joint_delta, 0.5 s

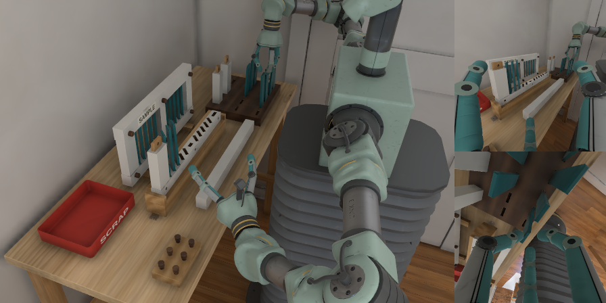R joints 106 88 -95 116 -116 116 -4, 343 -443 156, 2 15 -99, -100 10 0, 27, tips 0 -21 147, 19 11 146, -18 11 146. L joints 58 99 -101 138 -126 -41 -36, 320 234 197, 56 -83 6, -74 -46 50, 142, tips 0 82 147, 71 -41 147, -71 -41 147. Torso joints 343. Base. Camera 124 945 847, 20 -76 -61, -96 -27 2

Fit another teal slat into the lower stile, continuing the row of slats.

R464504483511510434531482t500511498i490495497m510494497 B500500500
